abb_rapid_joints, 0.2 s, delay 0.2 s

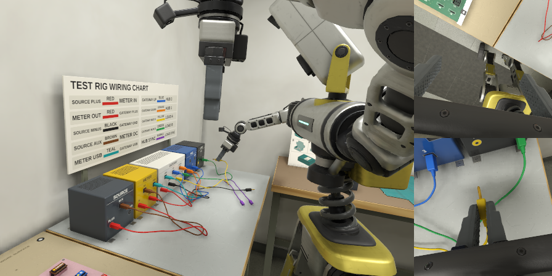R joints 90 111 -111 99 83 -40 7, 323 -606 93, 48 -13 -87, -28 -96 -1, 11. L joints 138 54 -100 106 -54 110 -124, 343 241 423, 0 0 -100, 0 -100 0, 110. Torso joints 481. Base. Camera 329 635 453, 5 -98 -20, -100 -7 6
T_ROB_R: MoveAbsJ [90.4,110.5,-111.2,98.7,83.5,-39.8,6.9], vmax, fine, tool0;
T_ROB_R: g_MoveTo 10.9;
T_ROB_L: MoveAbsJ [137.9,54.5,-99.9,106.2,-54.4,109.8,-124.4], vmax, fine, tool0;
T_ROB_L: g_MoveTo 110.0;
Set_torso [481.0];
Set_base [0.0,0.0,0.0];

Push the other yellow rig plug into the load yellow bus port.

T_ROB_R: MoveAbsJ [89.1,94.9,-117.4,81.7,92.8,-32.3,2.9], vmax, fine, tool0;
T_ROB_R: g_MoveTo 0.0;
Set_base [0.1,0.0,0.0];
